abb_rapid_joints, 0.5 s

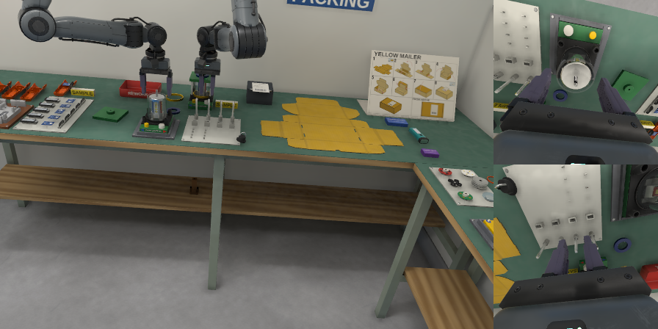R joints -30 12 -12 115 -33 -82 48, 220 -176 948, 0 0 -100, -1 100 0, 30. L joints -10 18 -60 108 -1 -88 61, 170 7 950, 0 0 -100, 2 100 0, 84. Torso joints 690. Base. Camera -1240 -282 1501, 86 -5 -51, 0 -100 9
T_ROB_R: MoveAbsJ [-29.7,11.9,-12.2,115.2,-32.5,-82.4,48.4], vmax, fine, tool0;
T_ROB_R: g_MoveTo 30.0;
T_ROB_L: MoveAbsJ [-10.0,17.7,-59.6,107.9,-0.8,-87.6,61.1], vmax, fine, tool0;
T_ROB_L: g_MoveTo 84.1;
Set_torso [690.3];
Set_base [0.0,0.0,0.0];

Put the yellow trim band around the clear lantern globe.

T_ROB_R: MoveAbsJ [-18.4,10.0,-19.7,105.7,-29.1,-84.3,50.4], vmax, fine, tool0;
T_ROB_R: g_MoveTo 22.0;
T_ROB_L: MoveAbsJ [-12.7,11.0,-46.4,111.2,-21.5,-94.7,20.9], vmax, fine, tool0;
